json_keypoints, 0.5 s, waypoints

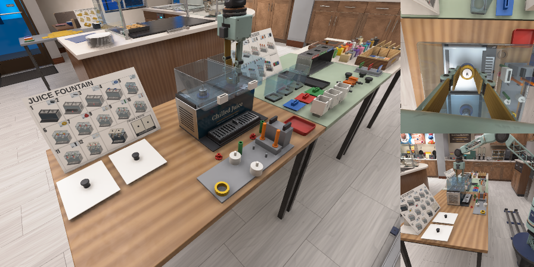R 804 -571 202, 0 0 -100, -85 53 0, 45. Base. Camera 518 269 558, 39 -69 -61, -89 -45 -6
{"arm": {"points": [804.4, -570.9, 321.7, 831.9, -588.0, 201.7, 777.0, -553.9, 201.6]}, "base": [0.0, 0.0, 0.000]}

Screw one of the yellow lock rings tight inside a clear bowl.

{"arm": {"points": [803.4, -571.3, 321.6, 810.3, -597.9, 201.6, 798.6, -544.1, 201.7]}, "base": [-0.3, -0.5, 0.001]}
